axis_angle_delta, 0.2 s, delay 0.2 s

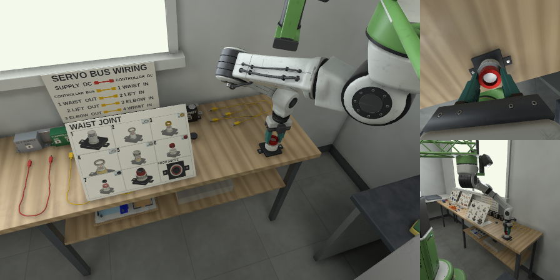R 686 133 67, 0 0 -100, 42 -91 0, 46. Base. Camera -172 212 895, 67 16 -72, 27 -96 4

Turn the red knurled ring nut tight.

position: 0.1 -0.1 0.0; rotation: 0.00 0.00 -1.00 9.1; gripper: 6.1
base: 0.0 0.0 0.0
